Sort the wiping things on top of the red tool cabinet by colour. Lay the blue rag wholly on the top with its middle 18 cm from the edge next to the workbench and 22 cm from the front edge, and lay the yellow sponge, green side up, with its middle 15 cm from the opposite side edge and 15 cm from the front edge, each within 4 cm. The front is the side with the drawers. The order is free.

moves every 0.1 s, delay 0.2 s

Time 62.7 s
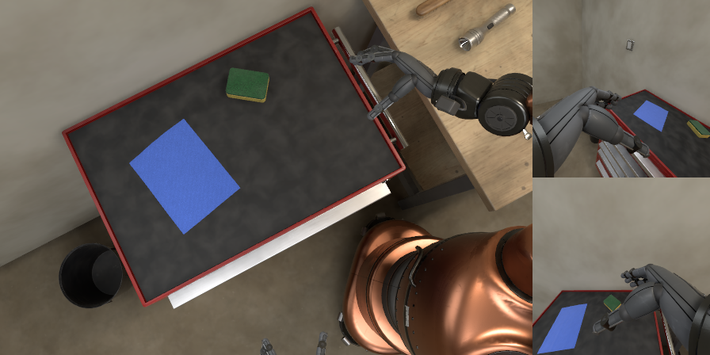C581 R541685318418554479476502597080t513490603i518589604m503590605r489590602e644619281 L511708213487548587599502513081t513510603i518411604m503411605r489410602e574625153

hold
R495504498
R486510494
R476517491501499499500
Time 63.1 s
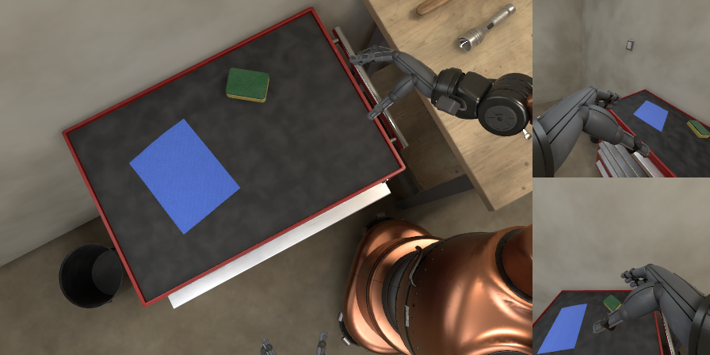C581 R540685318418554479477502597080t513490603i518589604m503590605r489590602e644619281 L511708213487548587599502513081t513510603i518411604m503411605r489410602e574625153

R469523489
R464527487501499500500
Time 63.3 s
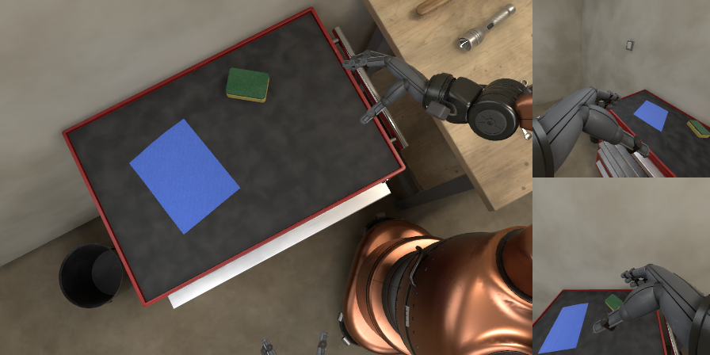C581 R537688317418554479476502597080t513490603i518589604m503590605r489590602e641619283 L511708213487548587599502513081t513510603i518411604m503411605r489410602e574625154

R462529485501499499500
R461530484501499499500
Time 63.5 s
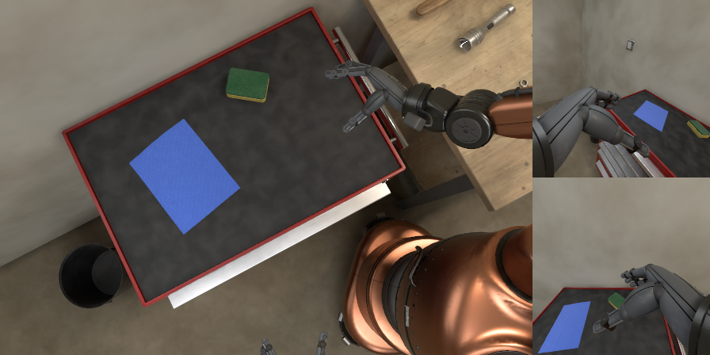C581 R529693314419555479475502597080t513490603i518589604m503590605r489590602e634621288 L511708213487548587599502513081t513510603i518411604m503411605r489410602e574625154

R461531484502499499500
R462532485
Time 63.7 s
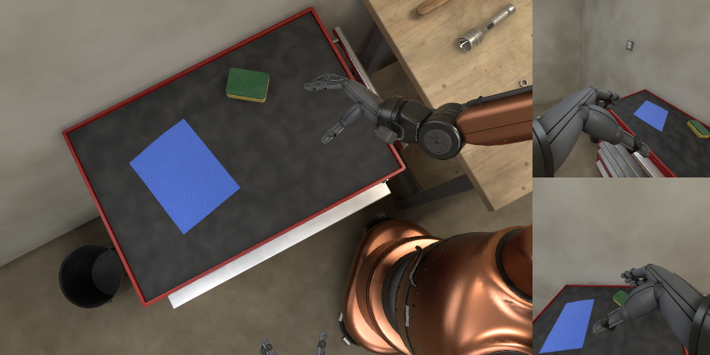C581 R521700311420556478475501597080t513490603i518589604m503590605r489590602e624624293 L511708213487548587599502513081t513510603i518411604m503411605r489410602e574625154

R463532485501499500500
R463532485501499500500
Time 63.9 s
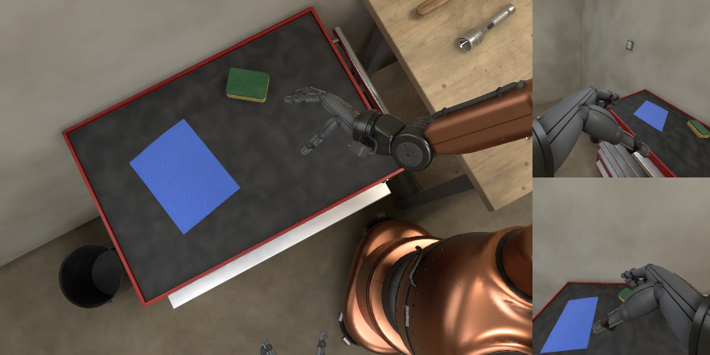C581 R514705308420556478474500597080t513490603i518589604m503590605r489590602e613628296 L511708213487548587599502513081t513510603i518411604m503411605r489410602e574625154

R463532485501499499500
R464533486501499499500
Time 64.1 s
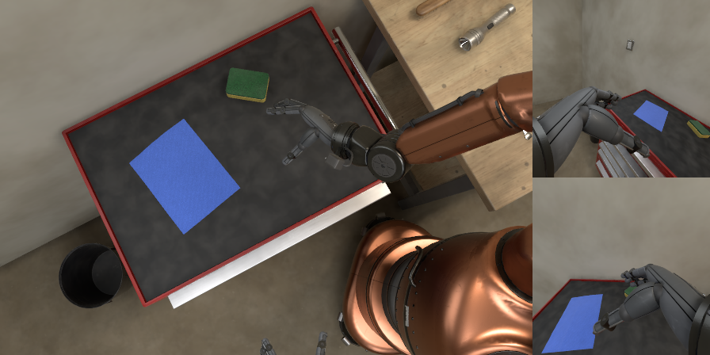C581 R504714304421557478473499596080t513490603i518589604m503590605r489590602e602633298 L511708213487548587599502513081t513510603i518411604m503411605r489410602e574625154

R465534486502499499500
R466535487
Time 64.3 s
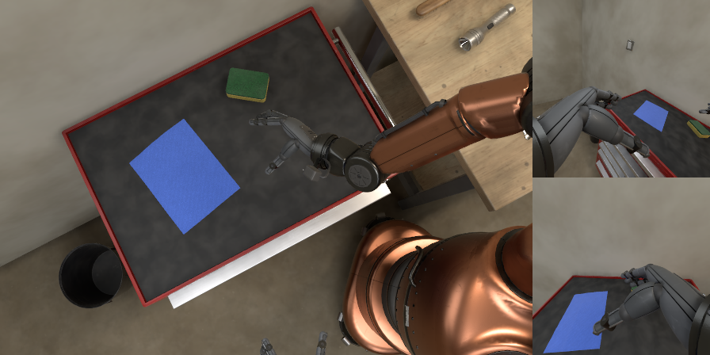C581 R496721301421558478472499596080t513490603i518589604m503590605r489590602e592640299 L511708213487548587599502513081t513510603i518411604m503411605r489410602e574625154

R466536487501499500500
R468535487501499500500
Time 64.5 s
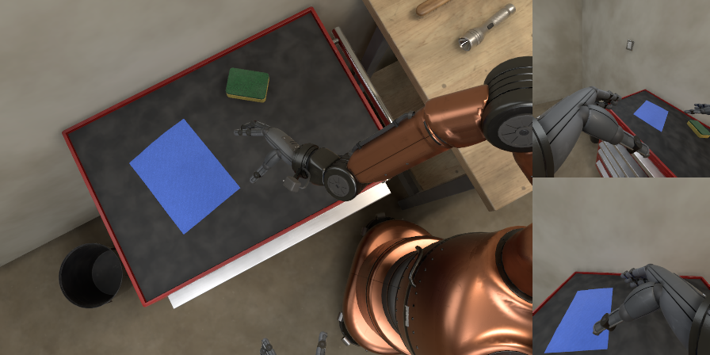C581 R488729298422559478472498596080t513490603i518589604m503590605r489590602e583647298 L511708213487548587599502513081t513510603i518411604m503411605r489410602e574625154

R471533488501499499500
R476529491
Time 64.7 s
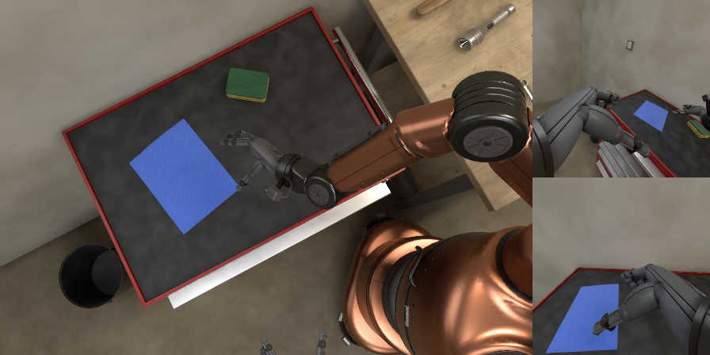C581 R480737295422559478471497596080t513490603i518589604m503590605r489590602e575655296 L511708213487548587599502513081t513510603i518411604m503411605r489410602e574625154

R480524492501500500500
R485519494501500500500
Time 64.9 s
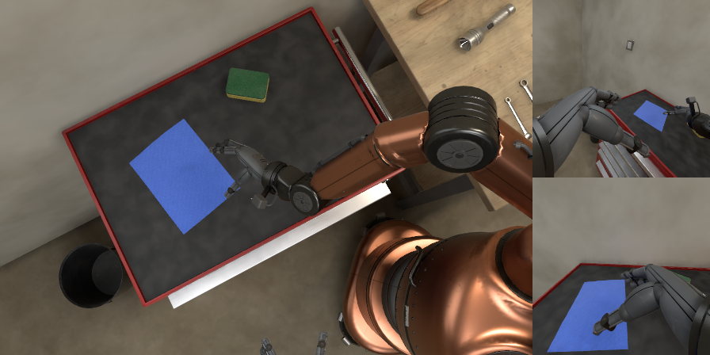C581 R474744293423560478470497595080t513490603i518589604m503590605r489590602e569662294 L511708213487548587599502513081t513510603i518411604m503411605r489410602e574625154

R489514496
R494508497
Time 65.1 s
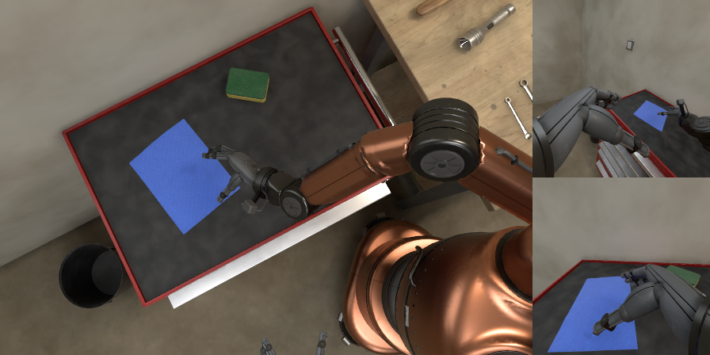C581 R470749291423560478470496595080t513490603i518589604m503590605r489590602e565668292 L511708213487548587599502513081t513510603i518411604m503411605r489410602e574625154

hold
hold
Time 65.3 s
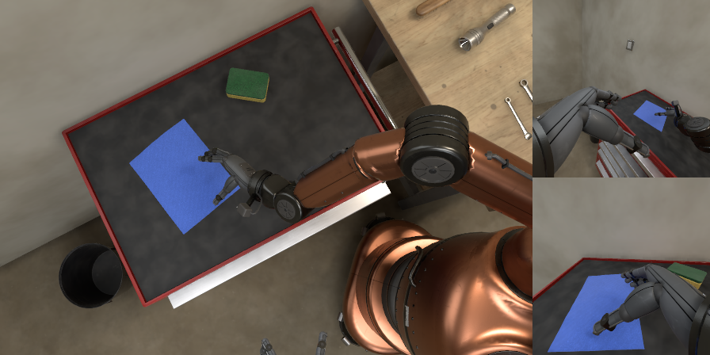C581 R468752290423560478470496595080t513490603i518589604m503590605r489590602e563672290 L511708213487548587599502513081t513510603i518411604m503411605r489410602e574625154

hold
hold
R491505498
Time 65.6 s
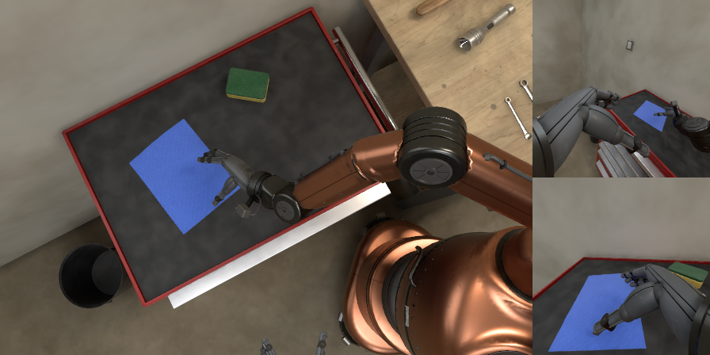C581 R468752290423560478470496595080t513490603i518589604m503590605r489590602e563673290 L511708213487548587599502513081t513510603i518411604m503411605r489410602e574625154

R482510496
R478518496500499499500
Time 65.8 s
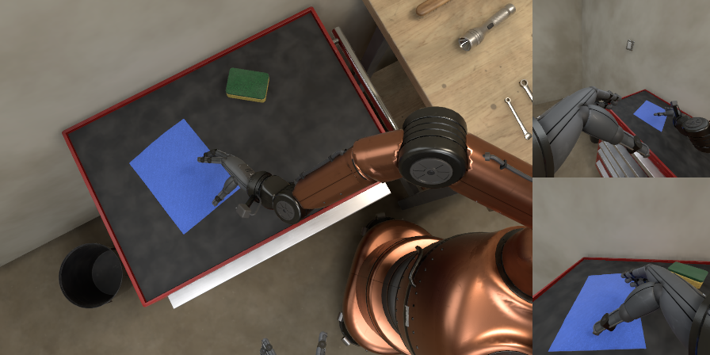C581 R467752290423560478470496595080t513490603i518589604m503590605r489590602e563673290 L511708213488548587599502513081t513510603i518411604m503411605r489410602e574625154

R480525496
R486526497
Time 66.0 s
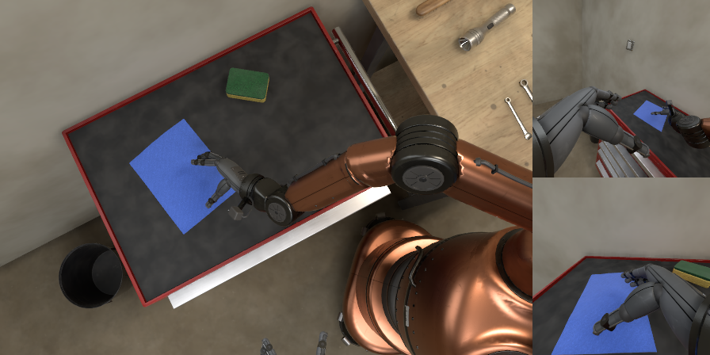C581 R463755289423560478470496595080t513490603i518589604m503590605r489590602e561677288 L511708213487548587599502513081t513510603i518411604m503411605r489410602e574625154

R493524498
R498518500
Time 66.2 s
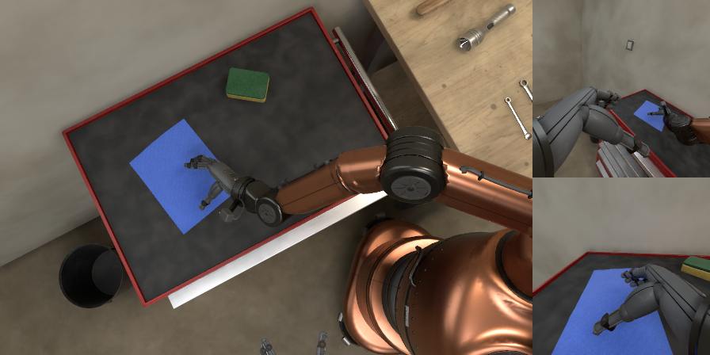C581 R459761288424561478469496595080t513490603i518589604m503590605r489590602e558683285 L511708213487548587599502513081t513510603i518411604m503411605r489410602e574625154

R500513500
hold
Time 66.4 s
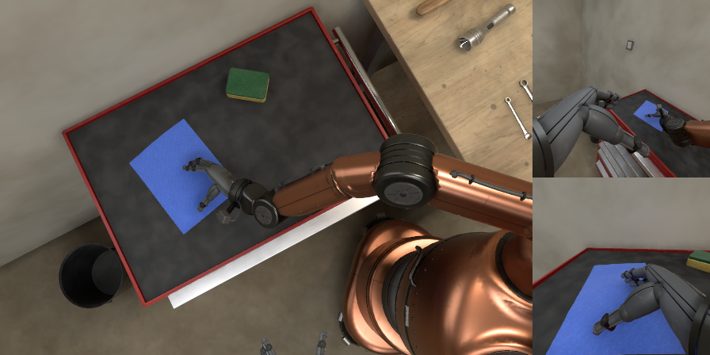C581 R457766288424561477469496595080t513490603i518589604m503590605r489590602e557689284 L511708213488548587599502513081t513510603i518411604m503411605r489410602e574625154

R501505500500500500500
hold
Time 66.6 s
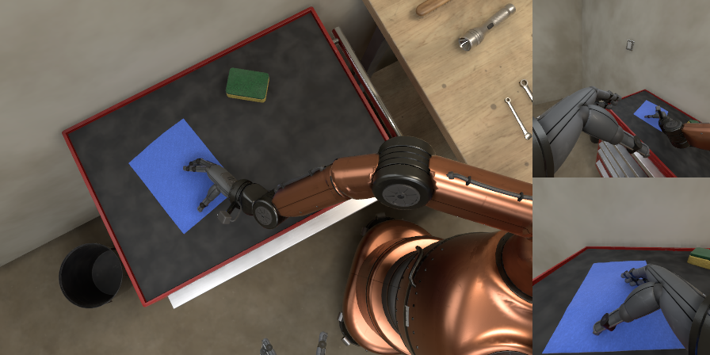C581 R457768288423560478469496595080t513490603i518589604m503590605r492591602e557692283 L511708213487548587599502513081t513510603i518411604m503411605r489410602e574625154

hold
R505503504
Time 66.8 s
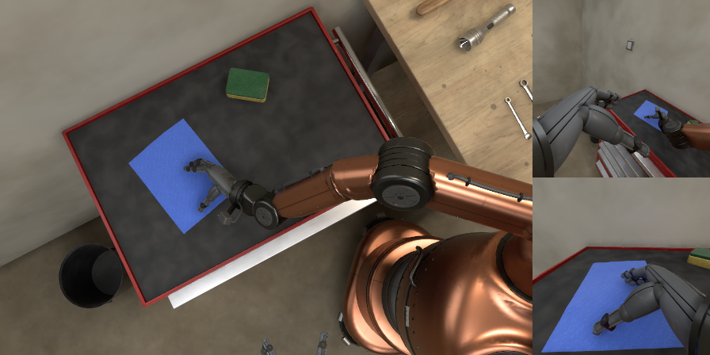C581 R457768288423560479469495595080t513490603i518589604m504590605r493591602e556692283 L511708213487548587599502513081t513510603i518411604m503411605r489410602e574625154

R511504510r496499501
R519503518
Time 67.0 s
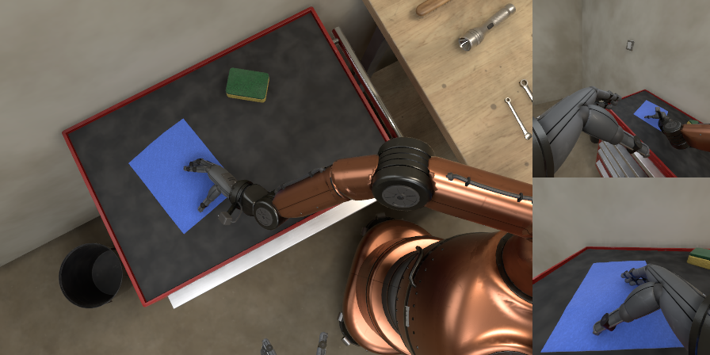C581 R458768288423560479469494595080t513490603i518589604m504590605r493591602e556692283 L511708213487548587599502513081t513510603i518411604m503411605r489410602e574625154

R525503522
R526503523
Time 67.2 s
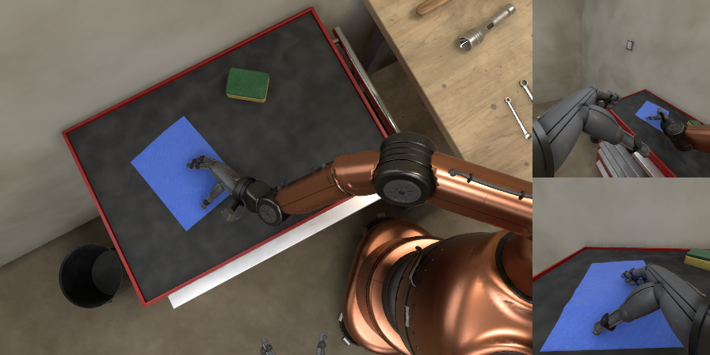C581 R460768291423560479469494595080t513490603i518589604m504590605r493591602e557691285 L511708213488548587599502513081t513510603i518411604m503411605r489410602e574625154

R524503521r495499500
R519503517r494499500
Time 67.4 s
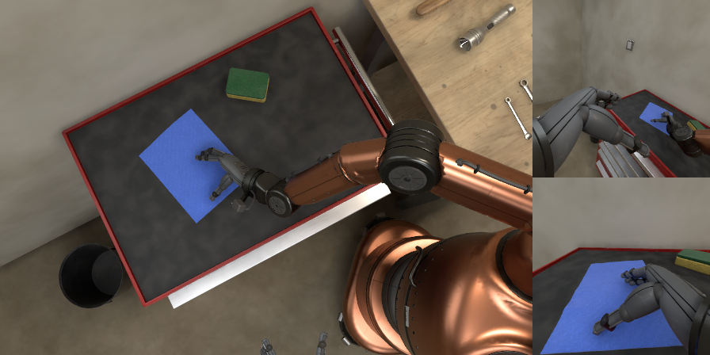C581 R465768295423560478469494595080t513490603i518589604m504590605r493591602e559689290 L511708213488548587599502513081t513510603i518411604m503411605r489410602e574625154

R514503512
R508503507r494499501
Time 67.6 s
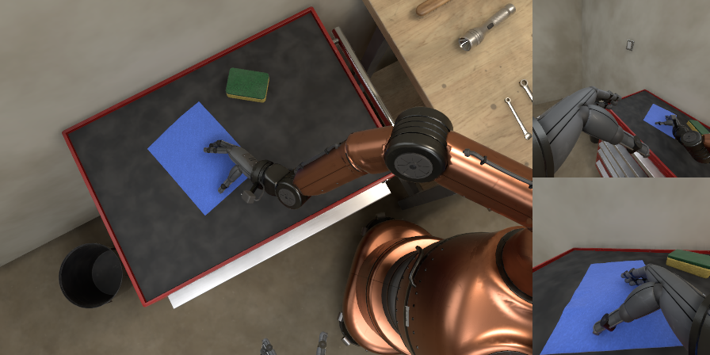C581 R470768300423560478469494595080t513490603i518589604m504590605r493590602e561686294 L511708213488548587599502513081t513510603i518411604m503411605r489410602e574625154

Rr493499501
hold
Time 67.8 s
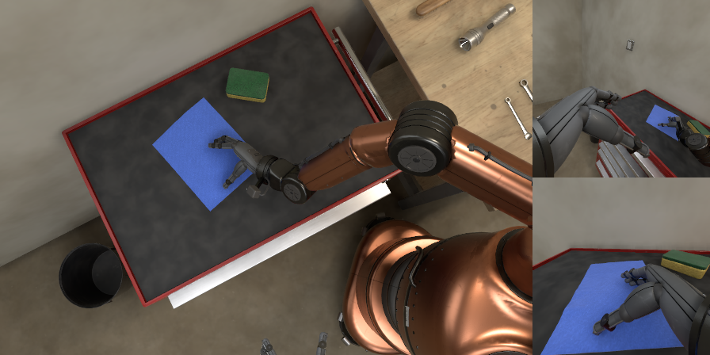C581 R472768302423560478469494595080t513490603i518589604m504590605r492590602e563685296 L511708213488548587599502513081t513510603i518411604m503411605r489410602e574625154

Rr492499500
R502503501
R503496501r492499500
R504487503499501498500r492499501
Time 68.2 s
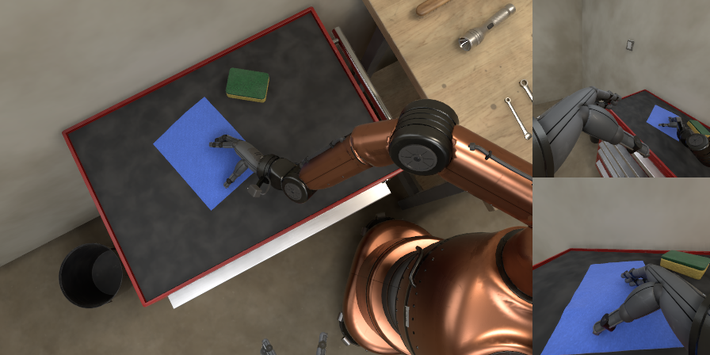C581 R472768302423560478469494595080t513490603i518589604m503590605r492590602e563685297 L511708213487548587599502513081t513510603i518411604m503411605r489410602e574625154

R506475507499502499500
R509466513500504500500r501501500
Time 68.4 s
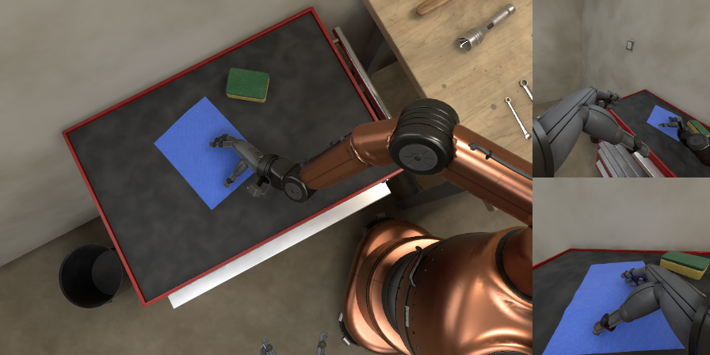C581 R472767302423560478469494595080t513490603i518589604m503590605r489590602e564684297 L511708213488548587599502513081t513510603i518411604m503411605r489410602e574625154

R516467522502506500500r505501500
R521471530503508500500
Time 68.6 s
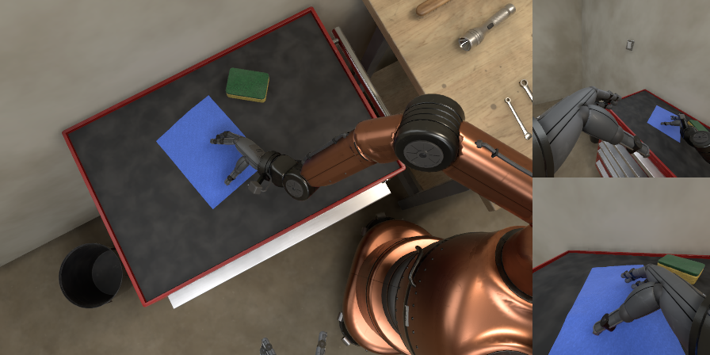C581 R474762304423561479470495595080t513490603i518589604m503590605r484589603e565679298 L511708213488548587599502513081t513510603i518411604m503411605r489410602e574625154

R524479537503509500500r504501500
R525485539503509500500
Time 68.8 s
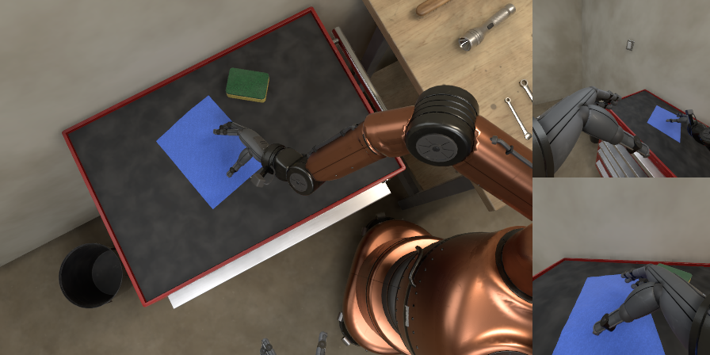C581 R477755308423561483474494596080t513490603i518589604m503590605r486590603e568672299 L511708213488548587599502513081t513510603i518411604m503411605r489410602e574625154

R527491540503509500500
R527496540503509500500
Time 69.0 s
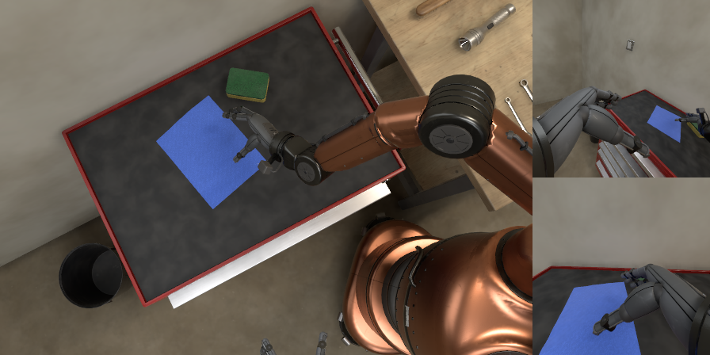C581 R482750316422561490481492598080t513490603i518589604m503590605r488590603e571667301 L511708213488548587599502513081t513510603i518411604m503411605r489410602e574625153

R525500537503508500500
R523503533503507500500
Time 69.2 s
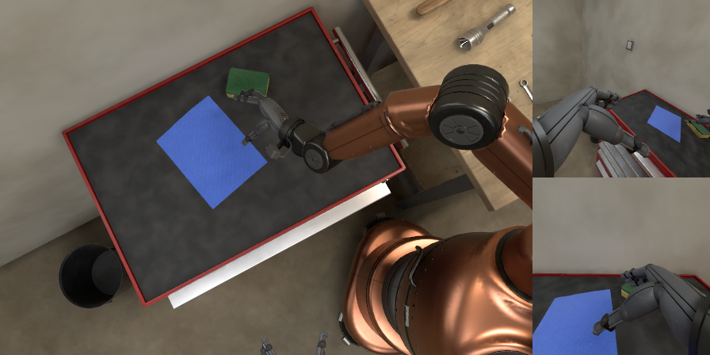C581 R488748325421562497488489599080t513490603i518589604m503590605r489591602e574665304 L511708213488548587599502513081t513510603i518411604m503411605r489410602e574625154

R519504528503507500500
R515504523502506500500
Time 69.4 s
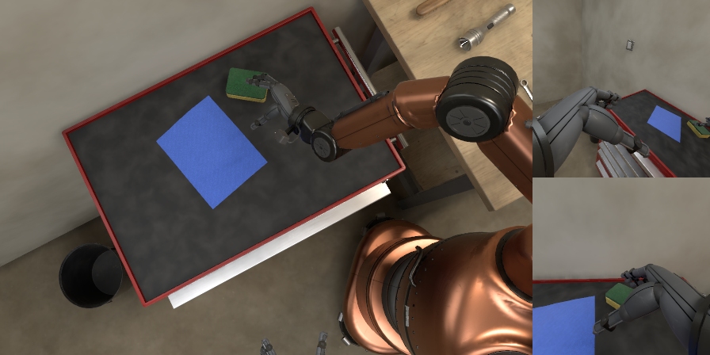C581 R493748334421562503494487599080t513490603i518589604m503590605r490591602e577664306 L511708213488548587599502513081t513510603i518411604m503411605r489410602e574625153

R512504517502504500500
R508503512501503500500
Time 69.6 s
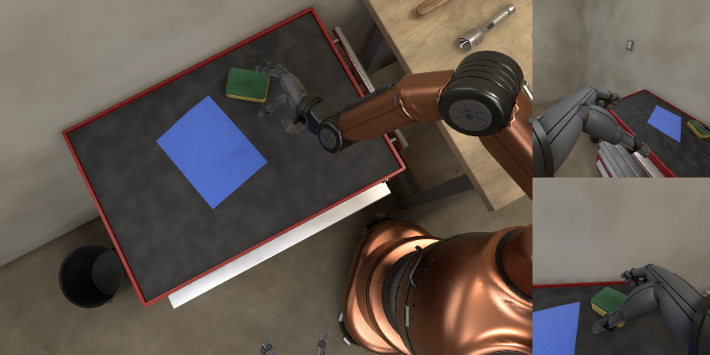C581 R497749340421561508499485599080t513490603i518589604m503590605r490591602e578665308 L511708213488548587599502513081t513510603i518411604m503411605r489410602e574625153

R504502506
hold
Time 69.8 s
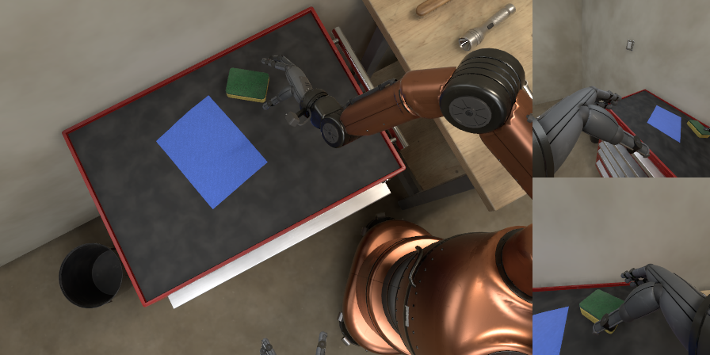C581 R500750344422561512502484599080t513490603i518589604m503590605r490591602e579665309 L511708213488548587599502513081t513510603i518411604m503411605r489410602e574625154

hold
hold
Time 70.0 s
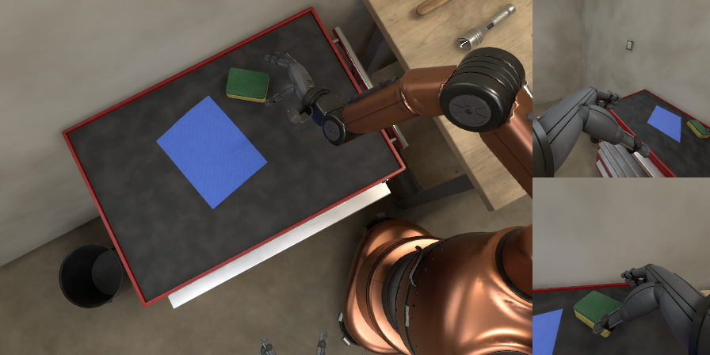C581 R501750346422561513503484599080t513490603i518589604m503590605r490591602e579666310 L511708213488548587599502513081t513510603i518411604m503411605r489410602e574625154

R490504502
R479509504
R472518505
